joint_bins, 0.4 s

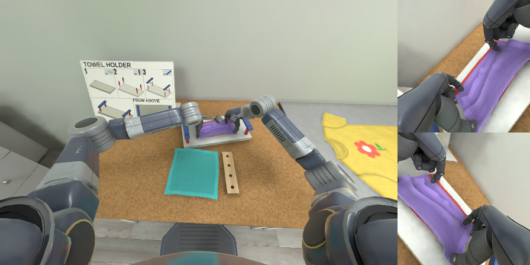R joints 44 56 -70 86 52 -69 4, 573 -170 843, -2 -1 -100, 89 46 -2, 44, tips 16 6 124, 15 85 126, 7 44 74, -10 41 62, -21 39 59. L joints 17 74 -90 86 42 -72 66, 548 -3 843, -3 0 -100, -99 15 3, 44, tips 16 -7 124, 15 -89 125, 7 -43 71, -10 -40 65, -21 -39 59. Torso joints 520. Base. Head 0 52. Camera 109 -1 1375, 62 0 -79, 0 -100 0

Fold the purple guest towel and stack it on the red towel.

124 130 130 122 131 129 125 71 129 148 129 129 109 127 128 128 126 128 128 128 128 128 126 126 129 129 122 131 130 123 80 129 111 129 128 146 129 128 128 128 128 128 127 127 128 126 128 128 128 128 128 128
